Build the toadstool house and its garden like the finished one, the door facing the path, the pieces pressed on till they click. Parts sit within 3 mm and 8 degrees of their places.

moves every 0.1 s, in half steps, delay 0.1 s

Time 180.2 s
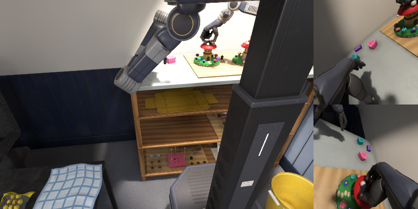C533 R578572531500600499410500544004t518533606i518560608m506544574r490540566l479539560e666536480 L507579489500600500510500401096t515512623i521394624m504394625r487393622l472396602e469575415

R502500499t499502500i500495500
R501506497t499503500i500495500
R501512497t500504500i501495499
R501514497
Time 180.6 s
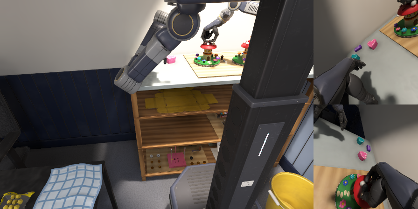C533 R578572531500600500410500544000t517535607i519555608m506544574r490540566l479539560e666536480 L507579489500600500510500401096t515512623i521394624m504394625r487393622l472396602e469575415

R501516497t500503500i500498500
R502520496t500503500
R503522498
R503522498t501503501
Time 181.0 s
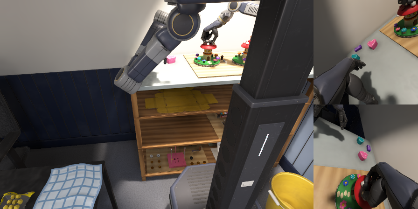C533 R578573531499600501410499544000t517538606i519551607m506544574r490540566l479539560e666537480 L507579488500600500510500401096t515512623i521394624m504394625r487393622l472396602e469575415

hold
hold
R502508499499500498500
R502498499t501496501i499509502
R503490501502502499500t501486502i498518501
